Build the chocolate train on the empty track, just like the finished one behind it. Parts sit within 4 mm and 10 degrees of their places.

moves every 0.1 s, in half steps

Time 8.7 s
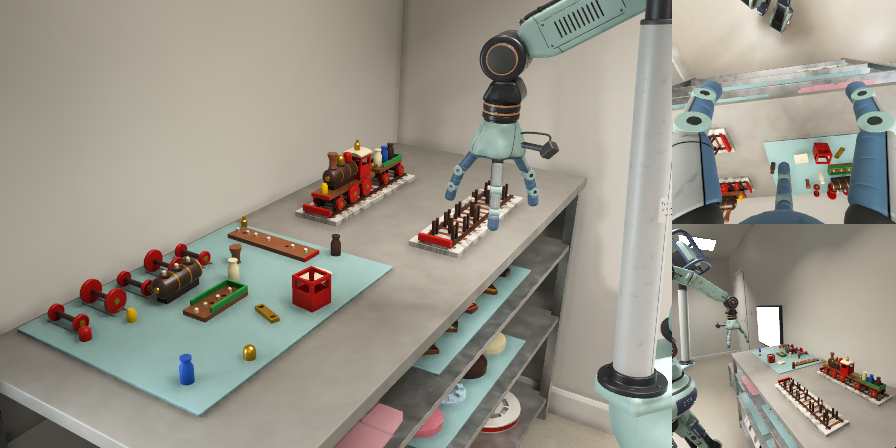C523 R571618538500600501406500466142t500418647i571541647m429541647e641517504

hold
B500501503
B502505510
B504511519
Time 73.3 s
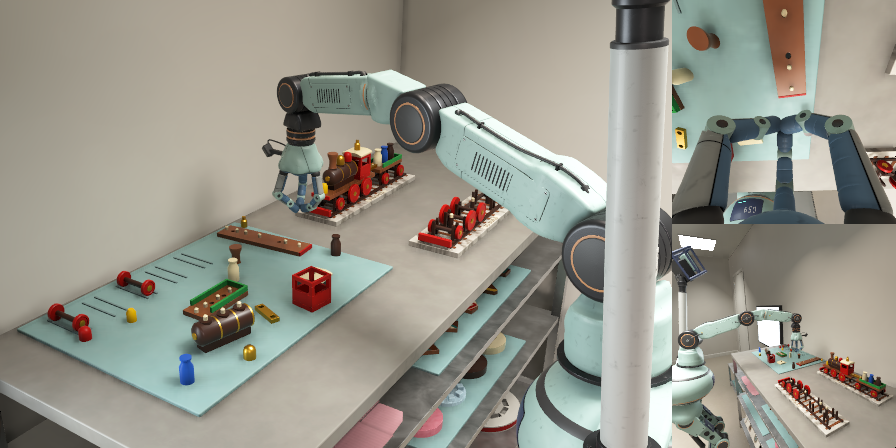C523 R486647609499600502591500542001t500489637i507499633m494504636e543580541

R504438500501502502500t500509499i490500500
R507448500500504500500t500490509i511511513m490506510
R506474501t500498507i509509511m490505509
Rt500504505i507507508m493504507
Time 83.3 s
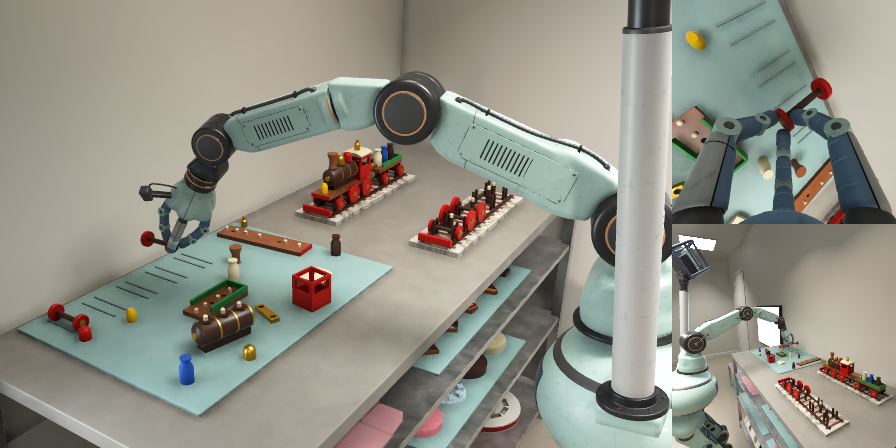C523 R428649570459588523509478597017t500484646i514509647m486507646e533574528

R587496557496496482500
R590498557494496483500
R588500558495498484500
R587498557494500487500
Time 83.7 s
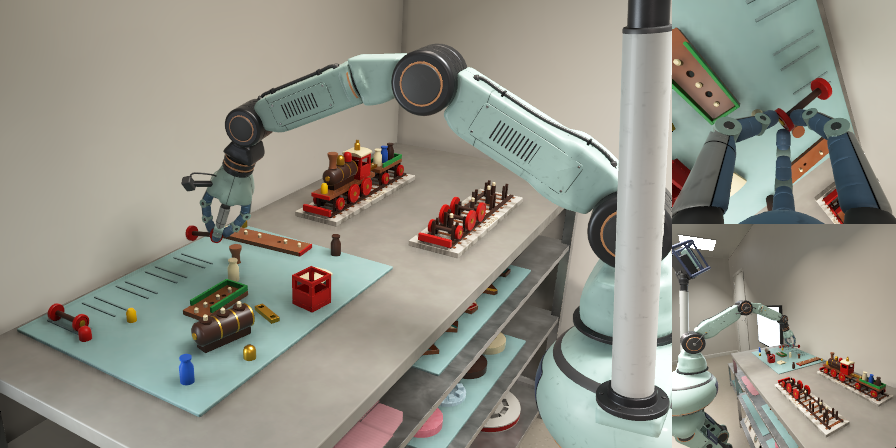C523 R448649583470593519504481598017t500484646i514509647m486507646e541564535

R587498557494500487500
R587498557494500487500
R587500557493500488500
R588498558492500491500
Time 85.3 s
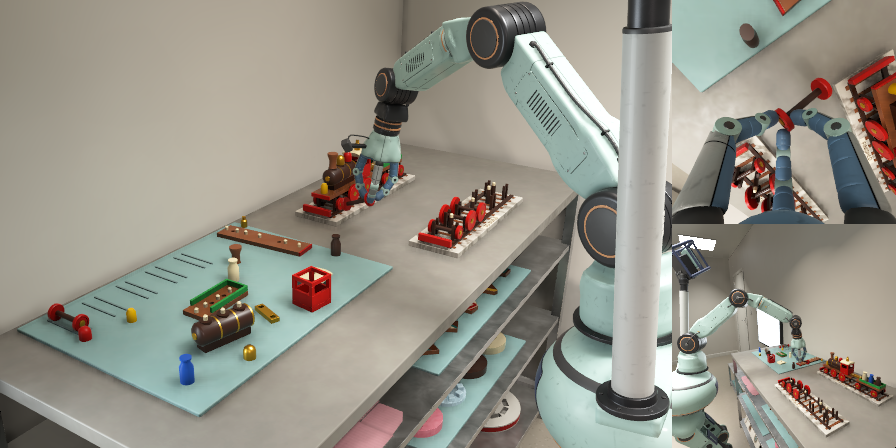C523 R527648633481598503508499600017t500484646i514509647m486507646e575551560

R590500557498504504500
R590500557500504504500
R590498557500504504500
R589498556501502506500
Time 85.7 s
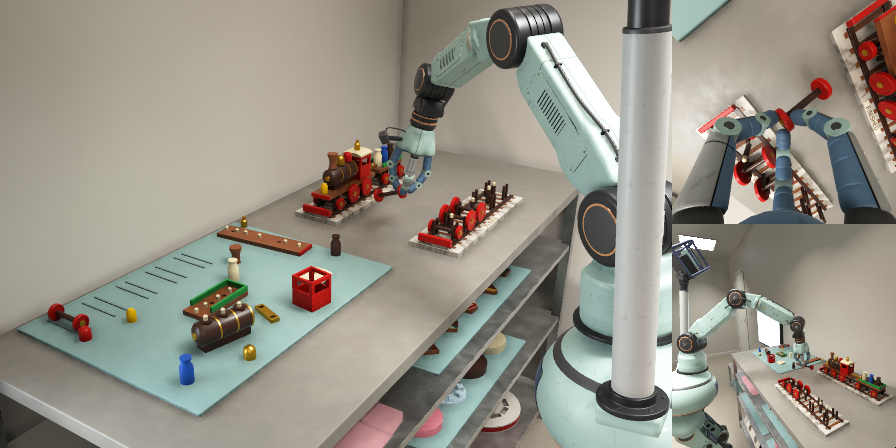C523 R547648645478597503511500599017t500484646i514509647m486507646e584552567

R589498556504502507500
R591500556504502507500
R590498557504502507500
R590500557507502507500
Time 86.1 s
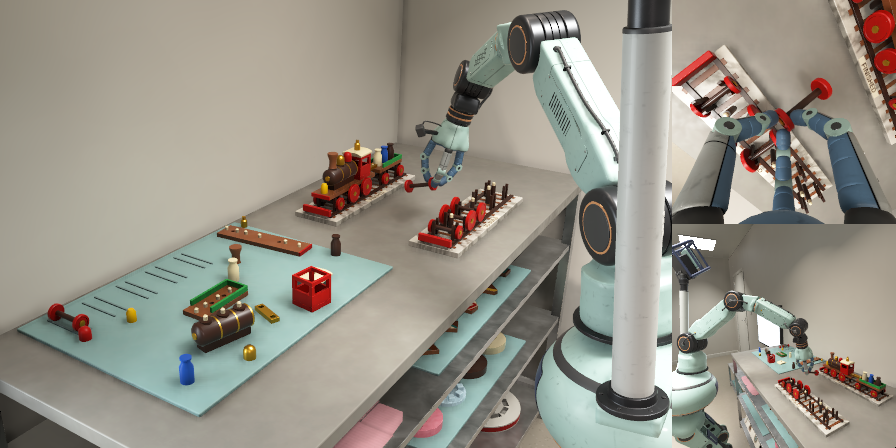C523 R566648658472596506512497599017t500484646i514509647m486507646e594555573

R589500556509502506500
R590498555511500507500
R589498556511500507500
R589500556511500507500
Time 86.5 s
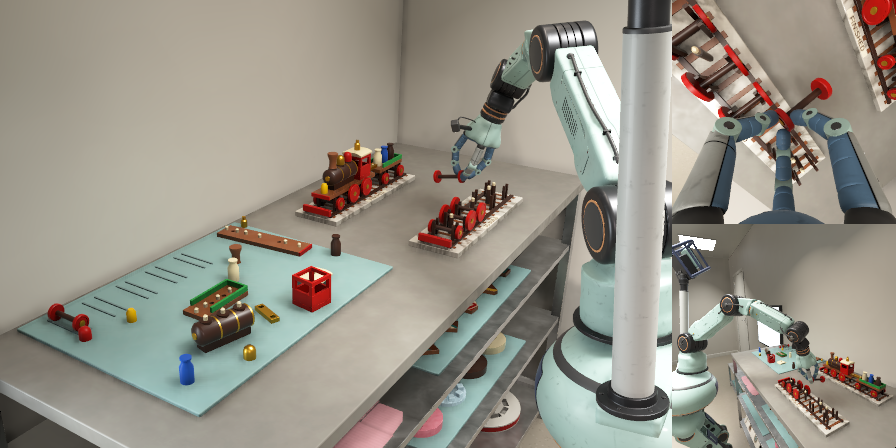C523 R586647670467594513513491599017t500484646i514509647m486507646e605560579

R591500556513498506500
R591498556518496506500
R588498554519496505500
R588498554519496505500
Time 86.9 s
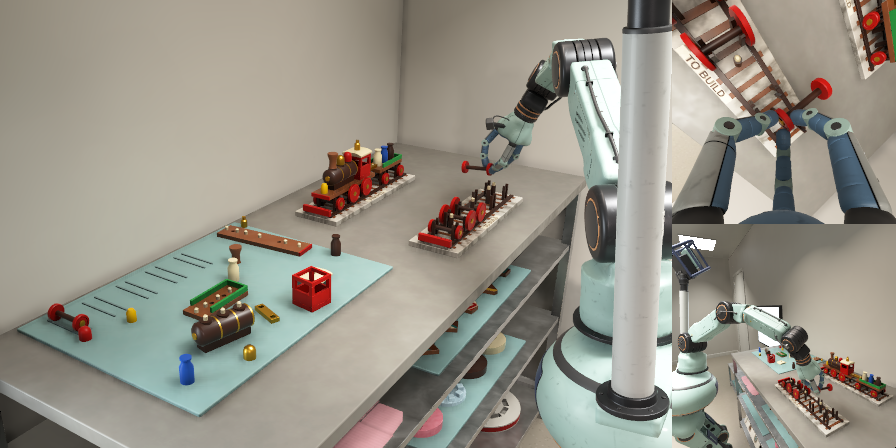C523 R606647682463590523510479597017t500484646i514509647m486507646e617568584

R581502551518496503500
R569516542517496501500
R550528530514498500500
R527532516
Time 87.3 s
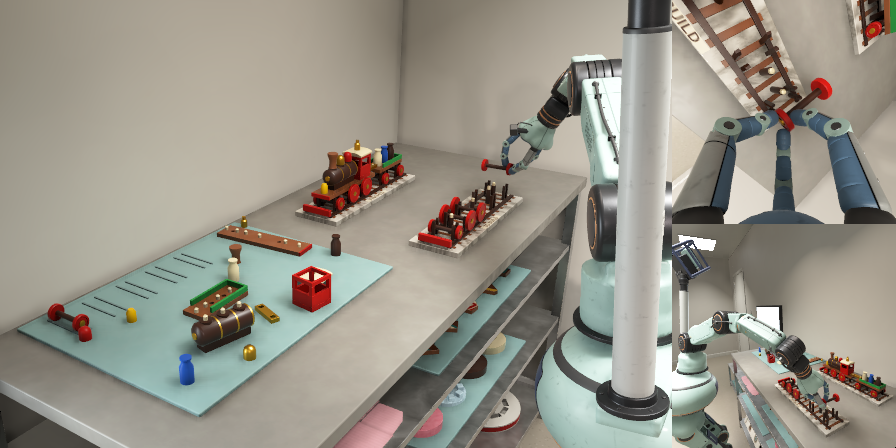C523 R619651691461586532508469595017t500484646i514509647m486507646e626578588

R509530506504500500500
R501520502
hold
hold
hold
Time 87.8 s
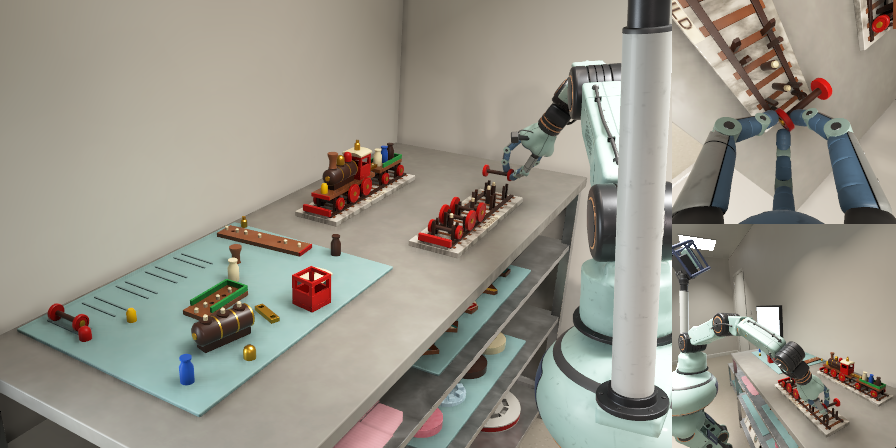C523 R620654691461586533508468594017t500484646i514509647m486507646e627580588

hold
R498512501
R498522501498498501500
R498526501
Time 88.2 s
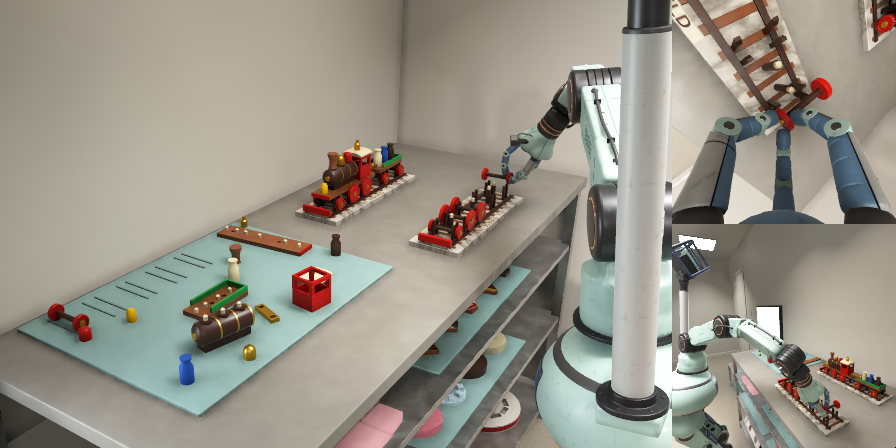C523 R619657692461586532507469595017t500484646i514509647m486507646e627582589

R500526500
R500524500
R500522500
R500522500
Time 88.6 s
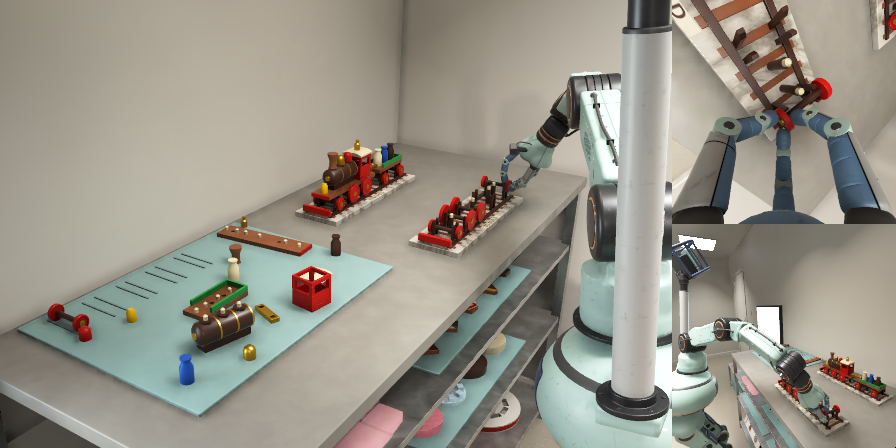C523 R619663692460586532507469595017t500484646i514509647m486507646e627585590

R500520500
Ri497498498
R500502500
hold
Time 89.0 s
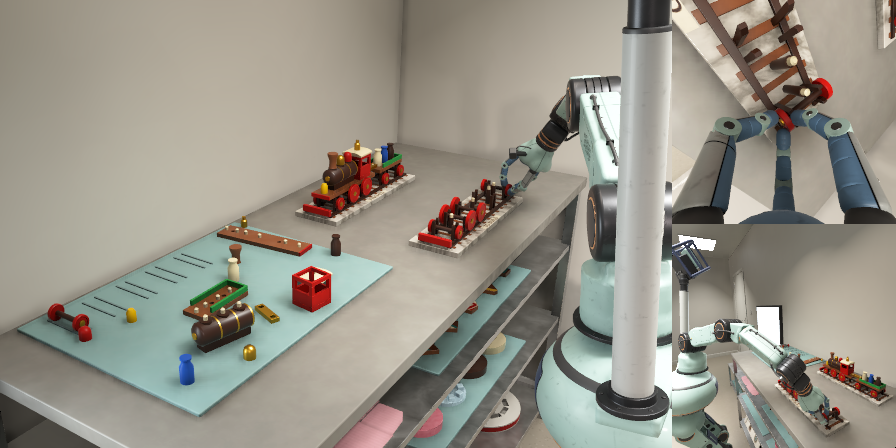C523 R619665692460586532507469595017t500484646i514509647m485508646e627587590

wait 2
Ri498498499
Rt500498500i500500499m499501500
Rt500495500i504502500m497503500
Rt500494500i504502500m496503500
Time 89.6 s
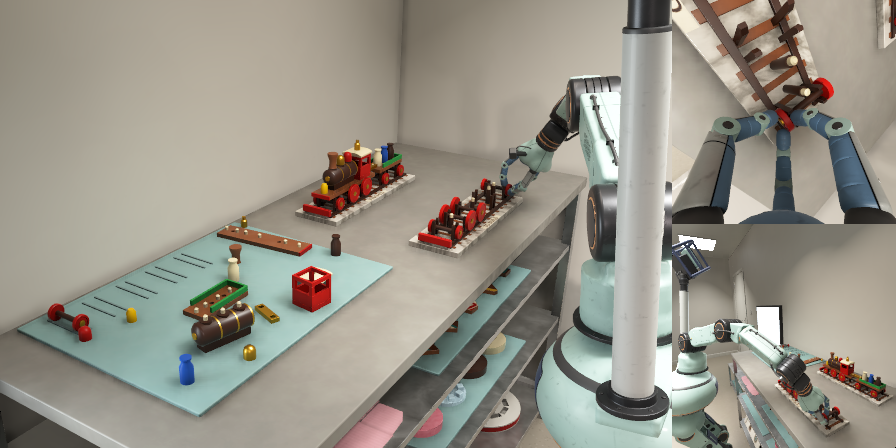C523 R619665692460586532507469595019t500482646i515509646m485508646e627587590

Ri504502500m496503500
hold
hold
hold
hold
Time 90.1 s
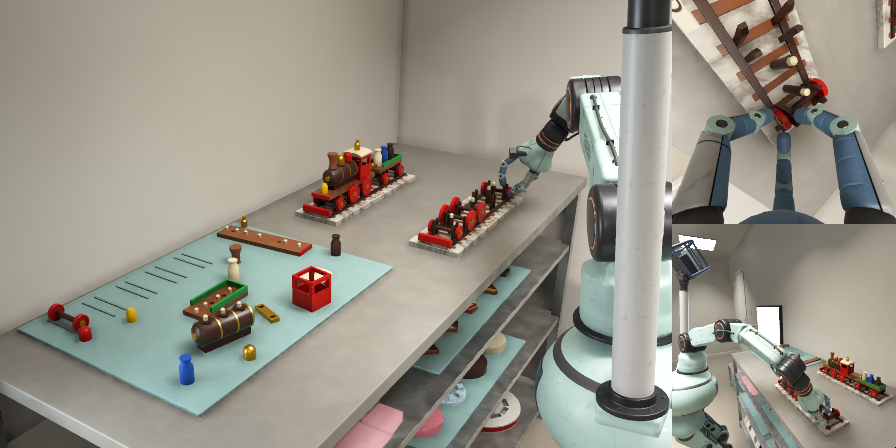C523 R619665692460586532507469595028t500478646i519511646m481511646e627587590

R500486500
R499468498
R492448495501496497500
R480438491500490496500t500493500i506503500m494503500
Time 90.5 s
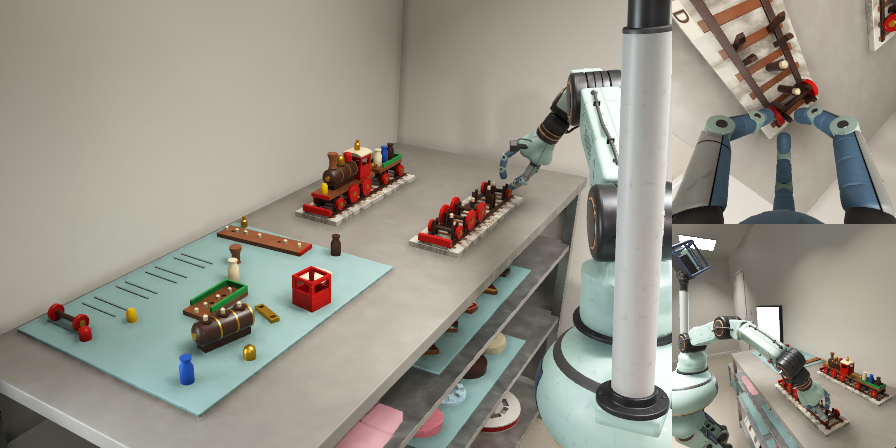C523 R619658691461586532506468595028t500478646i519511646m481511646e627582589

R462442481500480493500t500481500i516509500m484509500
R448456473501470490500t500479500i518511500m482510500
R443474469501466490500t500485500i514508500
R442492470501466490500m493504500
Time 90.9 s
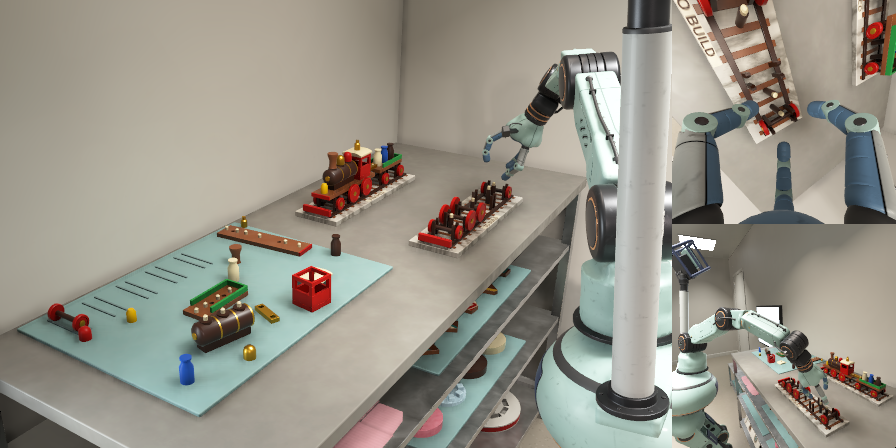C523 R609648686461589524485468593066t500458646i535520647m465520647e621574586

R443500469499466491500
R443502469501466490500m499501500
R443504469501464490500
R441504469501464490500
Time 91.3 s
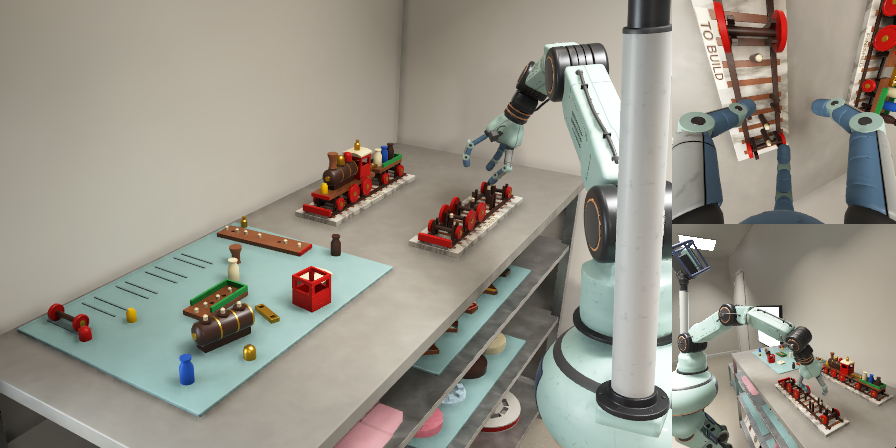C523 R596649679463592515459469586071t500456646i538522646m462522646e614571585

R442504470502466492500
R444504471503466493500
R446504470503464493500
R444504471502464492500
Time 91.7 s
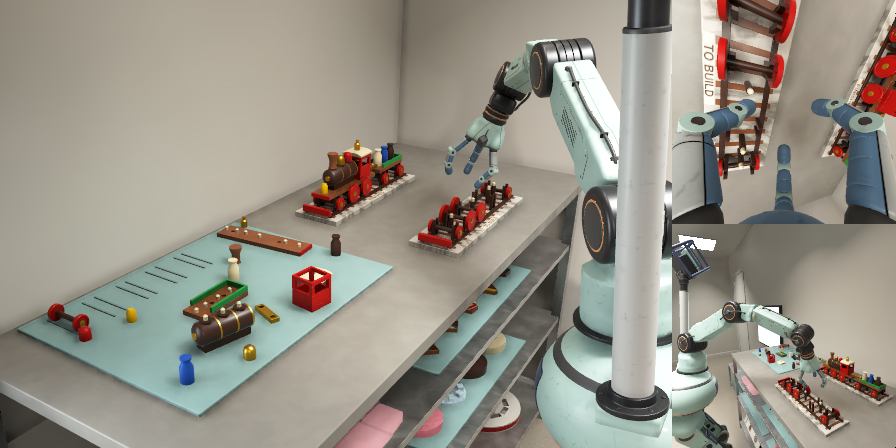C523 R584650672466594507436471571072t500456646i538522646m462522646e607568584

R444504471502466492500
R444504471503464493500
R446504470502464496500
R446504470502464496500
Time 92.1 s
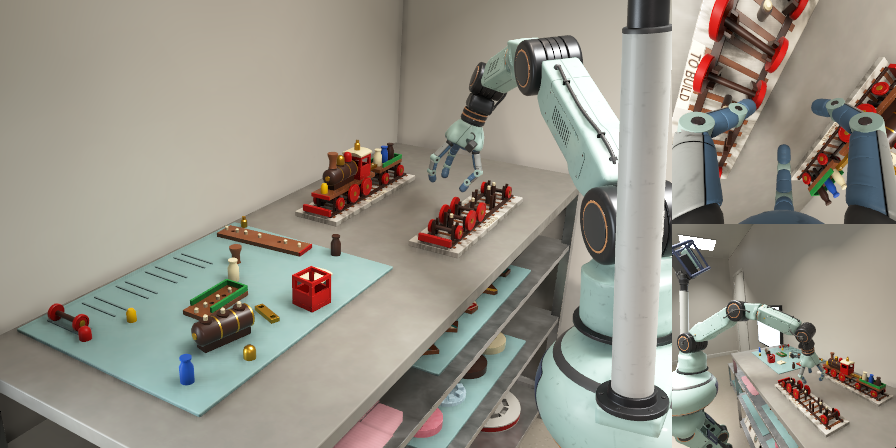C523 R571651665469595500418473550072t500456646i538522646m462522646e600567582

R447504472503466493500
R447502472503466493500
R447504472502464496500
R447504472502464496500
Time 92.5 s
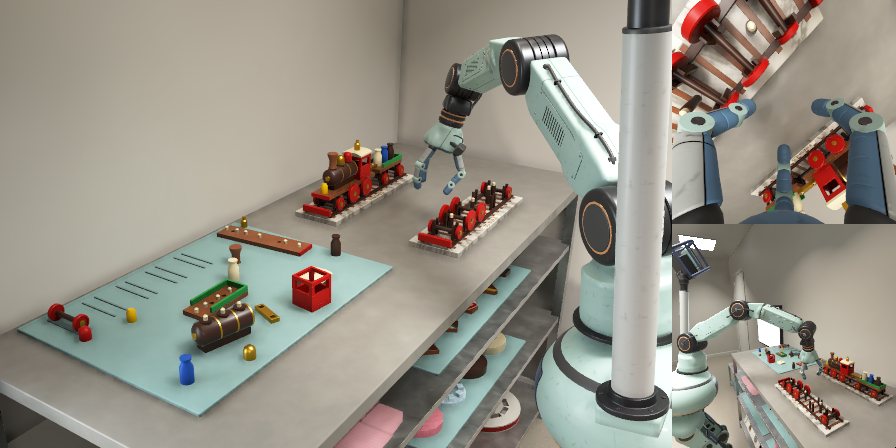C523 R560651659474596495406476525072t500456646i538522646m462522646e593567580

R447504472504464495500
R447504472505464497500
R447504472503466498500
R447504472503464498500
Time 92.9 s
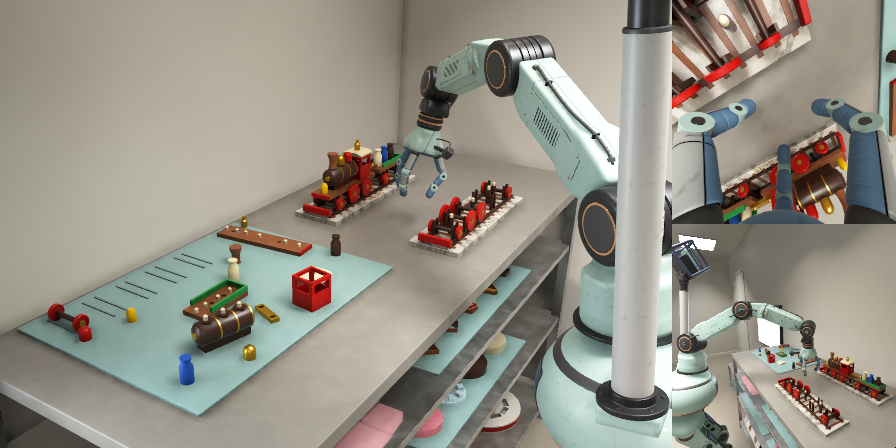C523 R548652652479597491402479498072t500456646i538522646m462522646e586567578

R448504473505464497500
R447504472504464495500
R447502472503466498500
R449504471503466498500
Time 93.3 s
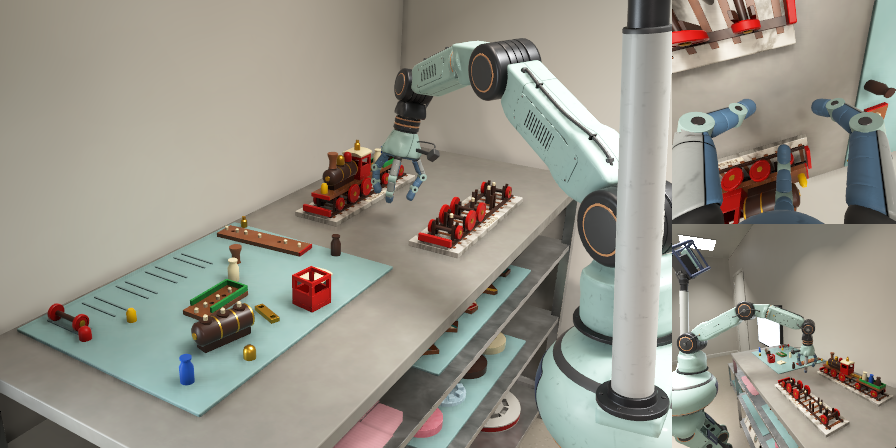C523 R537653646484598489406482471072t500456646i538522646m462522646e579568576

R449504471505464497500
R447504472505464497500
R447502472504464500500
R447504472504464500500
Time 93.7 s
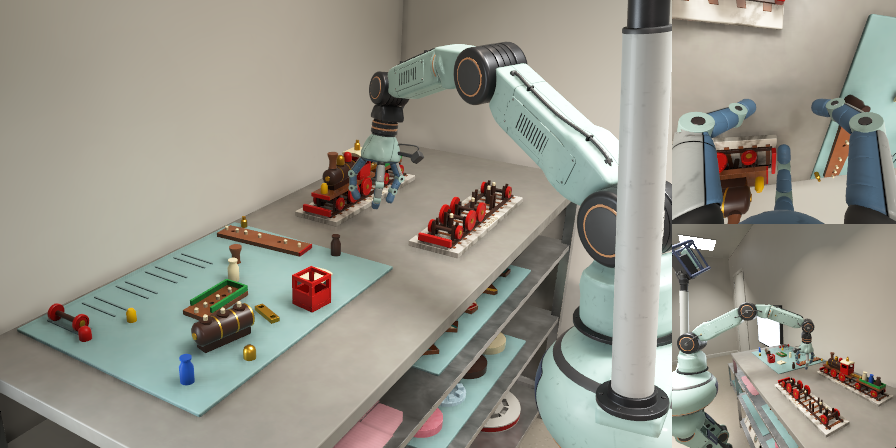C523 R525654640489599489417485446072t500456646i538522646m462522646e572569573

R447504472505464497500
R447504472505464497500
R446504470504464500500
R449504471504466500500
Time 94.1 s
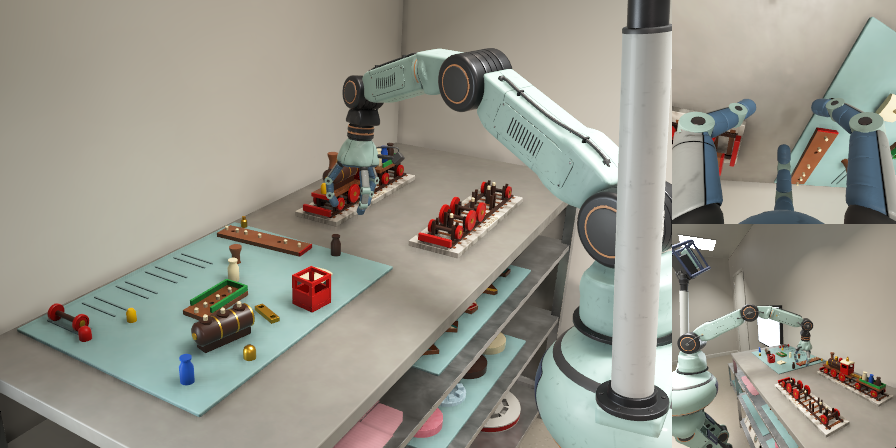C523 R514655633493599490435488425072t500456646i538522646m462522646e565572569

R449504471506466499500
R446502470506464499500
R447502472506464499500
R447504472504464500500
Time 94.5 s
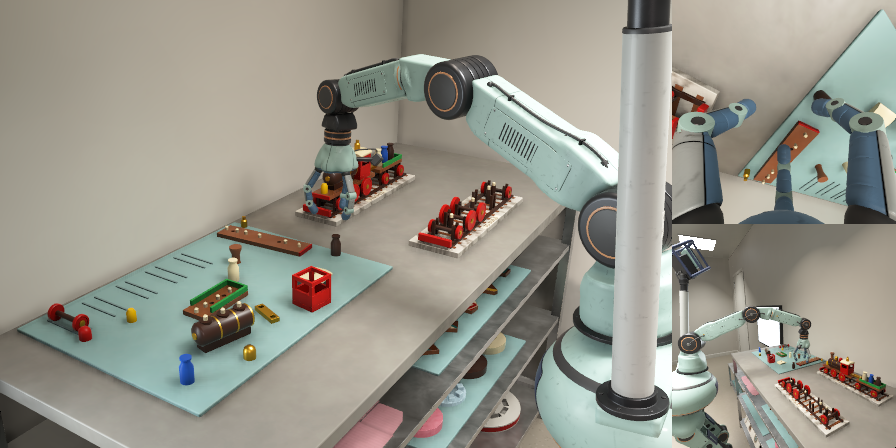C523 R502655627497600494458493410072t500456646i538522646m462522646e558575565

R447504472504464500500
R446504470507464500500
R446504470507466500500
R449508471507466500500
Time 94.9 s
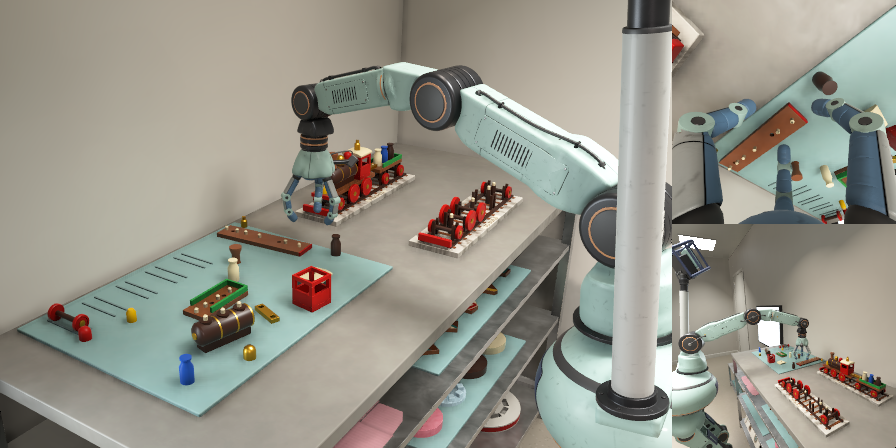C523 R490656621499600498484497401072t500456646i538522646m462522646e551579562

R453520473507468500500
R460530478506474499500
R475534487503486501500
R491530496501496502500
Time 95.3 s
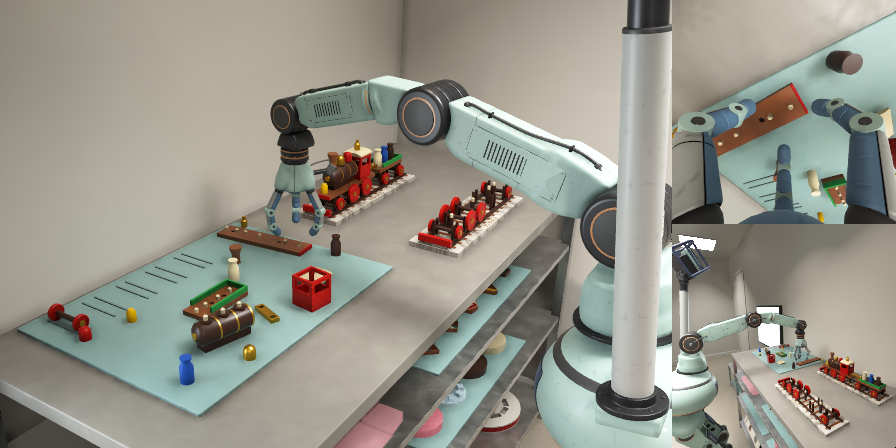C523 R482662616500600502503502400072t500456646i538522646m462522646e546584559

R498520501
R500506500500500500500
hold
hold
hold
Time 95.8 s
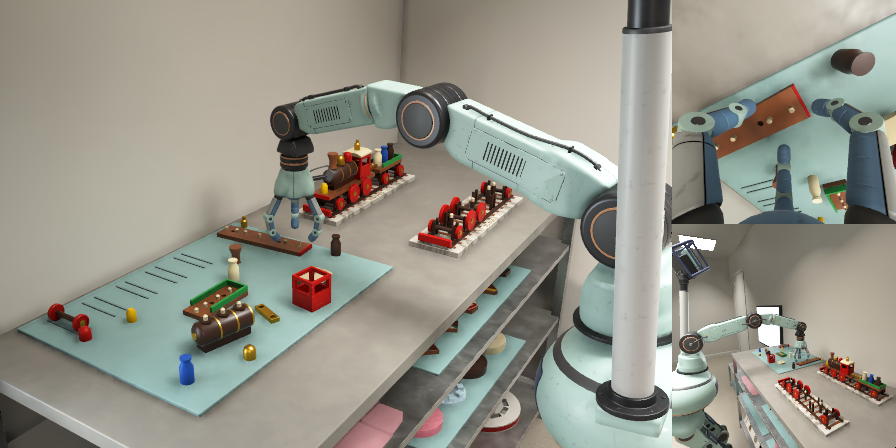C523 R482664616499600502503502400072t500456646i538522646m462522646e546585559

R501508502499498498500
R501516502
R500526500
R500530500t500505500i496498500m504498500
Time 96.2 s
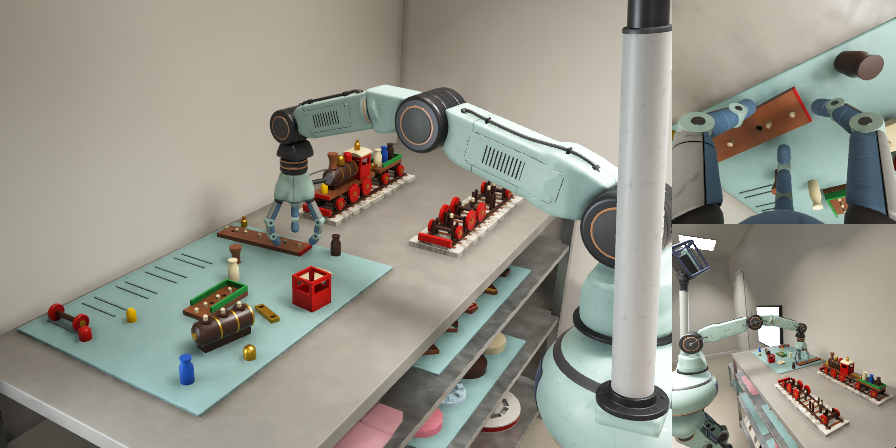C523 R482668616500600501504501400072t500456646i538522646m462522646e546588559

R500526500
R500518500i496498500m504498500
R500510500t500505500i496498500m504498500
R500504500t500505500i496498500m504497500
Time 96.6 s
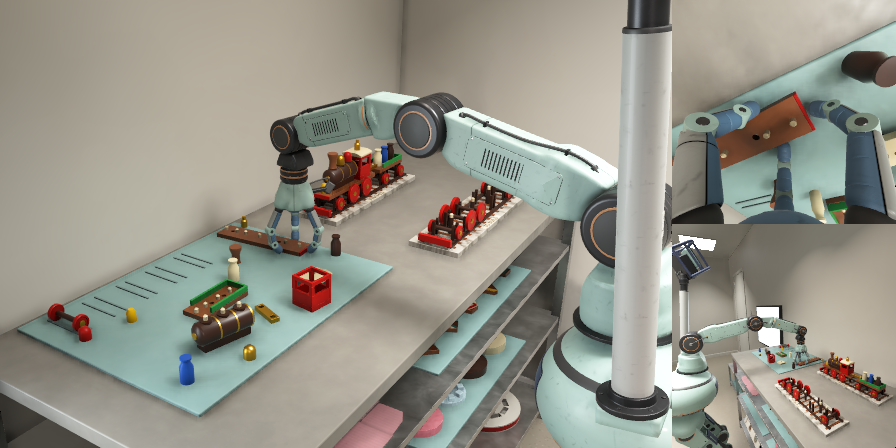C523 R482672616500600501504501400062t500461646i534520647m466520647e545590560

Rt500499500i496497500m500499500
Ri496497500m499500500
Rt500506498i494496498m507495498
Rt500518495i481490493m521488493
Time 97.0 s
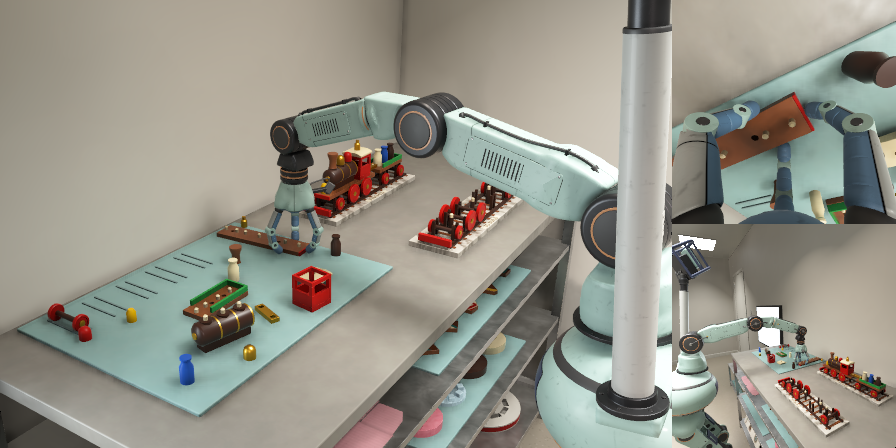C523 R482672616500600501504501400059t500461646i530517647m466520647e545590560

Rt500527491i471484486m531482486
Rt500527490i470483484m533480484
hold
hold
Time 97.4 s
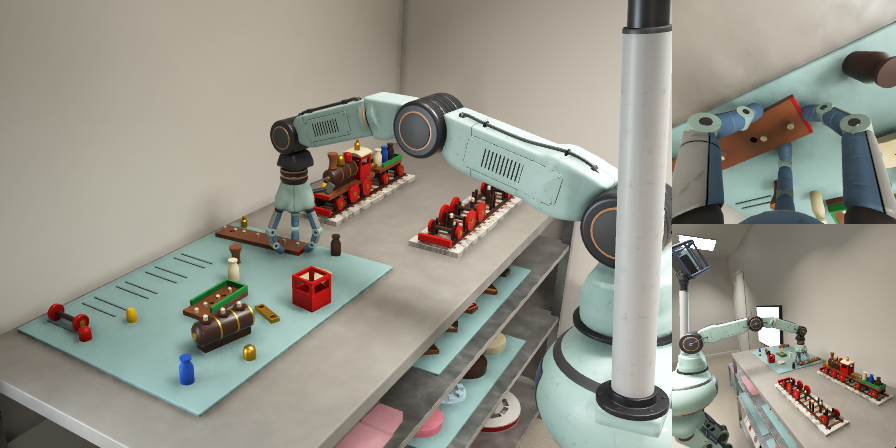C523 R482672616500600501504501400051t500465646i525515645m470520646e545590560

R500486500i475486487
R500470500499500498500m529478485
R500448500
R499428498
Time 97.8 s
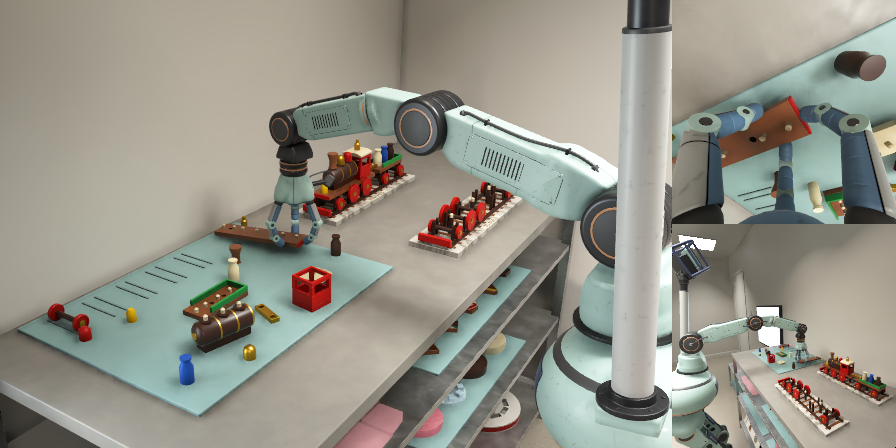C523 R482666616501600501504501400050t500465646i525514644m470520646e546588559

R499412498i476487489m530477484
R500408500
R498422501502500503500
R500440500503500505500
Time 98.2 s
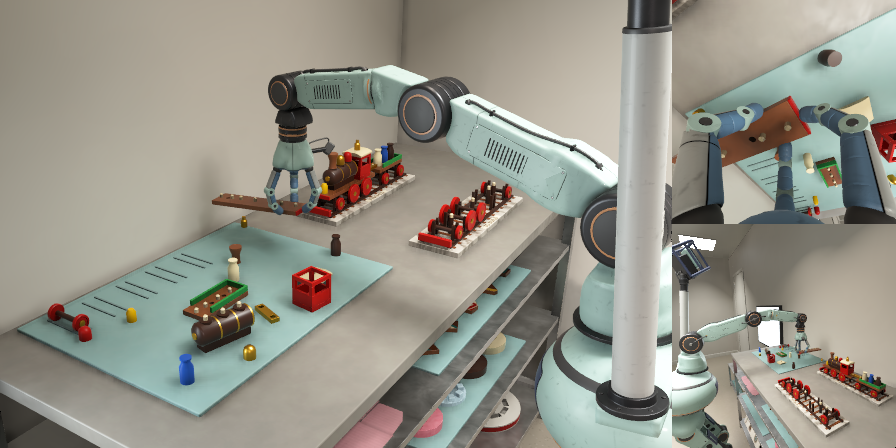C523 R482647616500600501504501400050t500465646i524514644m469520646e547581558

R502444499i477488489m529476484
R507442500501504502500
R522432505499512498500
R538424507494520494500
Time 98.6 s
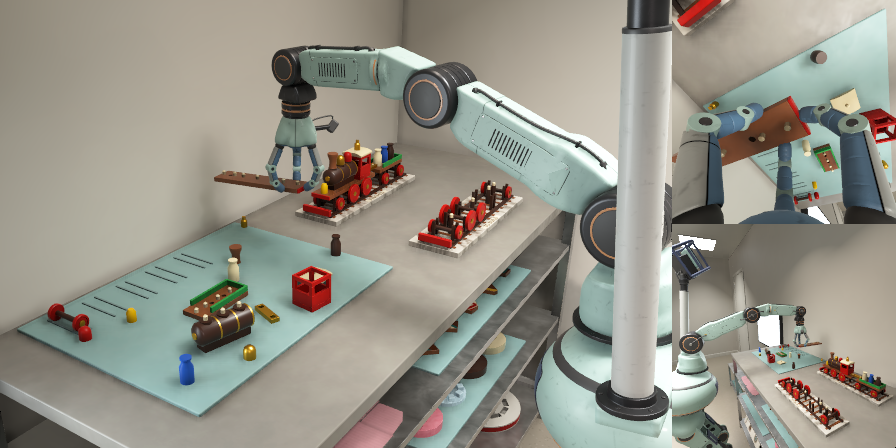C523 R484634616500600502499502400050t500465646i524514644m469519646e549575557

R550434509493526493500
R557452509493530493500
R563466510494534494500
R566478511496536493500t500526490i478488490m529475483
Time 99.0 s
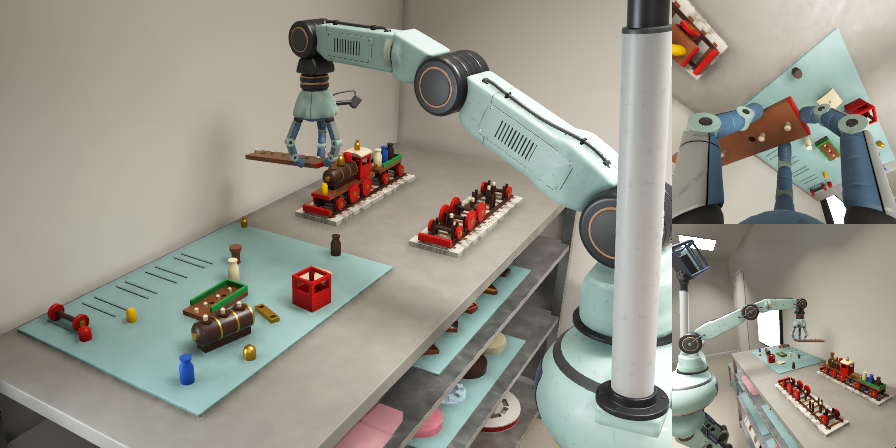C523 R496623618504600496477497403050t500465646i524514644m469519646e555569559

R567484510497536495500
R565488509498536497500
R565488509500536496500
R565490509501534497500
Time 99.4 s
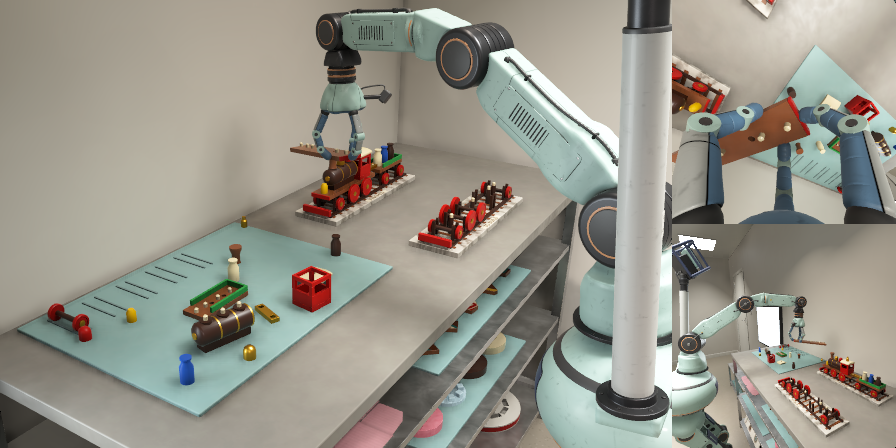C523 R511620620506600493451497413050t500465646i523514644m468518646e563558558

R565490509502534499500i480488490
R566488511502536499500
R563488510503536498500
R562488509503536498500i480489491
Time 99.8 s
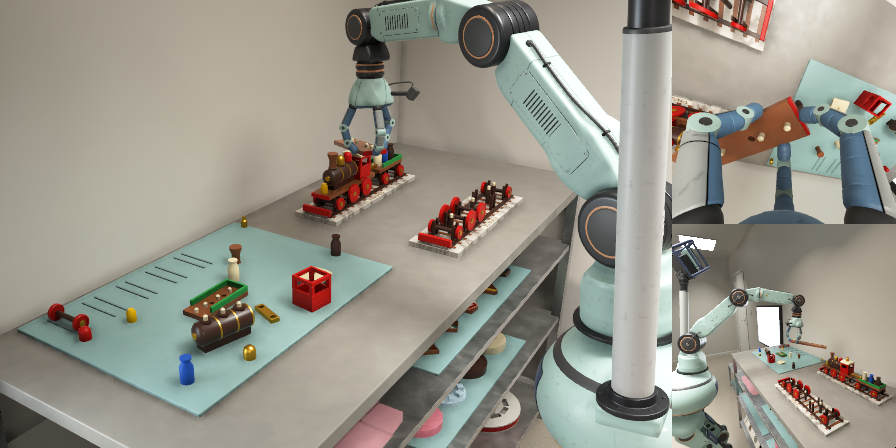C523 R525618622505600492429498429050t500465646i523514644m468518646e572549556

R562488509503534498500
R562490509504534500500
R562490509504536500500i481489492
R562488509504536500500
